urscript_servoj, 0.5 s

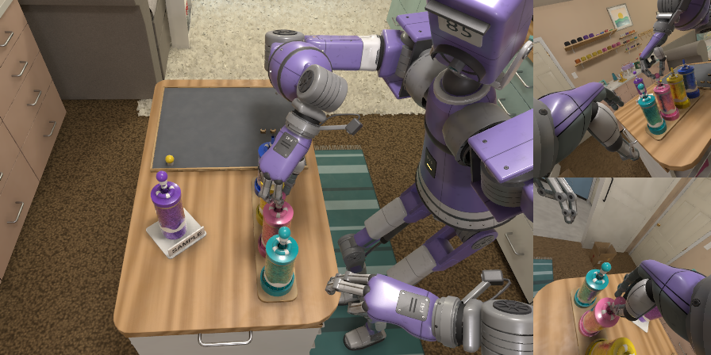R joints 110 18 -69 111 63 -88 54, 452 82 220, 1 1 -100, 82 57 1, 13, tips 15 31 124, 24 58 125, 5 61 125, -10 43 56. L joints 85 113 -62 124 143 -36 -39, 380 321 224, 21 -36 -91, -80 47 -38, 85, tips 15 4 124, 24 -97 125, 7 -97 125, -10 -40 66. Torso joints 455. Base. Camera 622 542 849, -18 -62 -76, -97 23 5
servoj([1.9226, 0.3118, -1.2064, 1.9424, 1.1011, -1.5393, 0.9409]) # right
rq_move(219) # right
set_thumb([0.015, 0.031, 0.124]) # right
set_index([0.024, 0.058, 0.125]) # right
set_middle([0.005, 0.061, 0.125]) # right
set_ring([-0.010, 0.043, 0.056]) # right
servoj([1.4815, 1.9695, -1.0886, 2.1599, 2.4943, -0.6359, -0.6888]) # left
rq_move(28) # left
set_thumb([0.015, 0.004, 0.124]) # left
set_index([0.024, -0.097, 0.125]) # left
set_middle([0.007, -0.097, 0.125]) # left
set_ring([-0.010, -0.040, 0.066]) # left
set_torso([0.455])
set_base([0.000, 0.000, 0.0000])

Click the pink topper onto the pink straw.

servoj([1.9397, 0.3046, -1.1914, 1.9325, 1.1253, -1.5586, 0.9354]) # right
rq_move(254) # right
set_thumb([0.016, 0.050, 0.119]) # right
set_index([0.023, 0.051, 0.122]) # right
set_middle([0.005, 0.050, 0.120]) # right
servoj([1.4832, 1.9714, -1.0879, 2.1609, 2.4957, -0.6370, -0.6888]) # left
set_base([0.000, 0.000, -0.0001])
